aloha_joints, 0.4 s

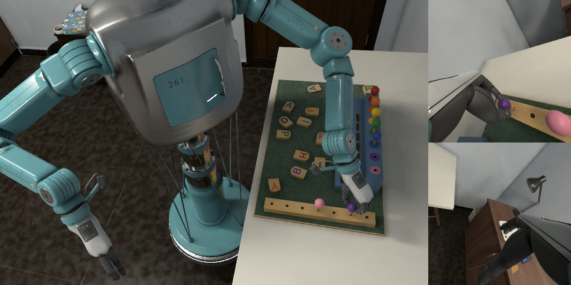R joints -30 69 19 126 48 -57 33, 367 -406 237, 0 0 -100, 100 0 0, 96, tips 15 -12 123, 21 106 124, 4 106 125. L joints 60 35 -90 72 31 -44 69, 566 244 84, 0 0 -100, -100 -9 0, 13, tips 15 -26 124, 15 -64 125, 7 -43 71. Torso joints 465. Camera 861 -284 1086, -58 25 -77, 52 84 -12
[1.045, 0.617, -1.567, 1.249, 0.542, -0.764, 1.210, 0.13, 0.015, -0.026, 0.124, 0.015, -0.064, 0.125, 0.007, -0.043, 0.071, -0.528, 1.208, 0.334, 2.206, 0.835, -0.989, 0.583, 1.00, 0.015, -0.012, 0.123, 0.021, 0.106, 0.124, 0.004, 0.106, 0.125, 0.465]

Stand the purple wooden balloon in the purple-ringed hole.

[1.083, 0.663, -1.551, 1.343, 0.573, -0.829, 1.193, 0.00, 0.016, -0.039, 0.121, 0.017, -0.052, 0.122, 0.007, -0.043, 0.067, -0.528, 1.208, 0.334, 2.206, 0.835, -0.989, 0.583, 1.00, 0.015, -0.012, 0.123, 0.021, 0.106, 0.124, 0.004, 0.106, 0.125, 0.466]
